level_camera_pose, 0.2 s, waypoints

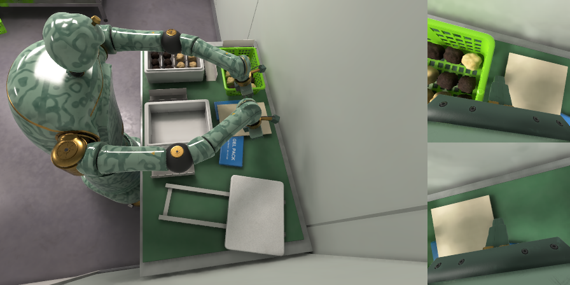R 268 853 434, 42 91 6, 12 0 -99, 0. L 244 857 631, 42 91 4, 12 -1 -99, 0. Base. Camera 921, 8 91 41, 100 -9 0
R567713359542591506512500401000 L561714408542591504512499401000 B500500500

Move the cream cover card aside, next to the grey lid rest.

R567714358542591506512500401001 L561715408
